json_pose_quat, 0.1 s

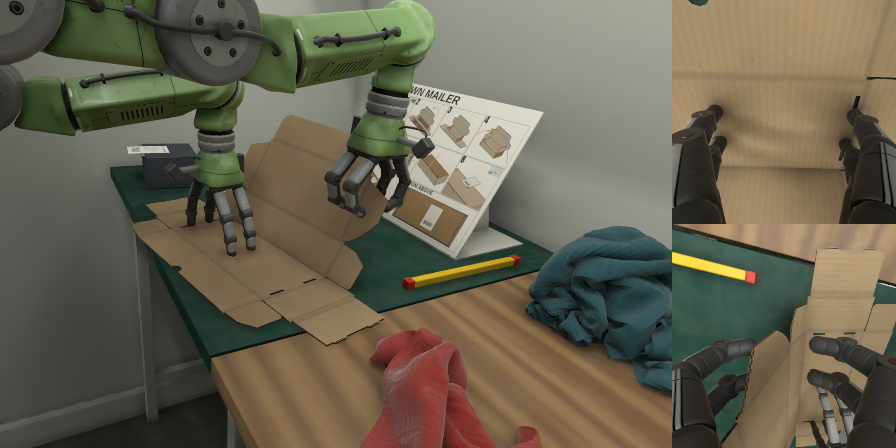R 596 -169 113, -7 5 -100, -100 -3 7, 45, tips 18 -31 130, 18 31 131, -18 31 131, -18 -32 130. L 484 67 16, 3 -1 -100, 1 100 -1, 126, tips 18 72 147, 18 -71 148, -18 -72 147, -18 72 148. Base. Camera 77 -632 371, 65 66 -38, 73 -67 9
{"right": {"position": [0.596, -0.169, 0.113], "rotation": [0.006, 0.717, -0.696, -0.043], "gripper": 0.045, "thumb": [0.018, -0.031, 0.130], "index": [0.018, 0.031, 0.131], "middle": [-0.018, 0.031, 0.131], "ring": [-0.018, -0.032, 0.130]}, "left": {"position": [0.484, 0.067, 0.016], "rotation": [0.017, 0.004, 1.000, -0.003], "gripper": 0.126, "thumb": [0.018, 0.072, 0.147], "index": [0.018, -0.071, 0.148], "middle": [-0.018, -0.072, 0.147], "ring": [-0.018, 0.072, 0.148]}, "base": [0.000, 0.000, 0.000]}

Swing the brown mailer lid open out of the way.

{"right": {"position": [0.569, -0.169, 0.127], "rotation": [0.024, 0.719, -0.691, -0.071], "thumb": [0.018, -0.030, 0.130], "index": [0.018, 0.030, 0.131], "middle": [-0.018, 0.030, 0.131], "ring": [-0.018, -0.028, 0.129]}, "left": {"position": [0.473, 0.069, 0.001], "rotation": [0.057, -0.001, 0.998, 0.001], "thumb": [0.019, 0.071, 0.148], "middle": [-0.018, -0.073, 0.147], "ring": [-0.018, 0.073, 0.147]}}
